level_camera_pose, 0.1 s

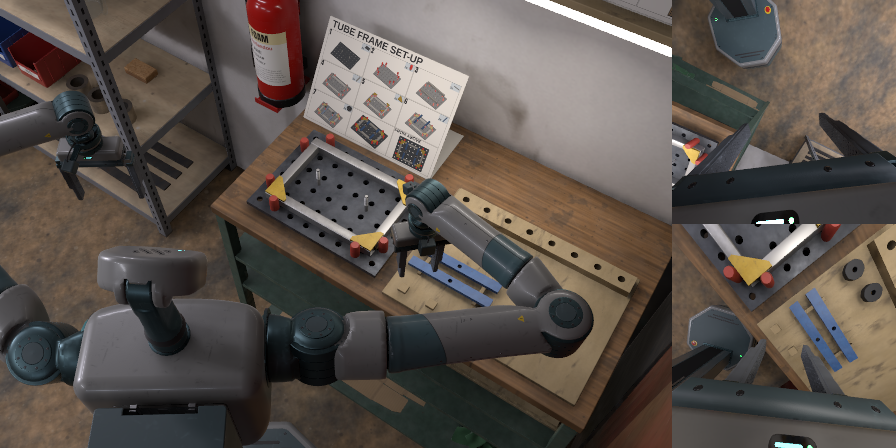R 157 1383 824, 0 100 0, 98 0 18, 66. L -541 1272 966, 0 100 0, -100 0 -2, 128. Base. Camera 1510, -2 82 56, 100 2 0
R539846456500600500598500518066 L365818491500600500400500498128 B500500500

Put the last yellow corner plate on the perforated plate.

R555846443500600500598500517066
